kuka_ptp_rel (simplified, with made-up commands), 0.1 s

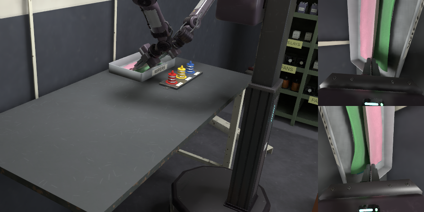R joints 74 38 -129 101 -6 -55 36, 513 -157 54, 69 -2 -72, 72 -2 69, 3. L joints 76 19 -128 93 -25 -56 56, 520 56 55, 69 -2 -72, -72 3 -69, 3. Torso joints 845. Base. Camera -407 1559 671, 42 -80 -43, -87 -49 8

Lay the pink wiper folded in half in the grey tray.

R: PTP_REL {A1 0.02, A2 0.09, A3 0.03, A4 0.10, A5 -0.05, A6 0.07, A7 0.01}
R: GRIP(23.9)
L: PTP_REL {A1 0.05, A2 0.05, A3 0.04, A4 0.00, A5 -0.04, A6 0.16, A7 -0.03}
L: GRIP(23.7)
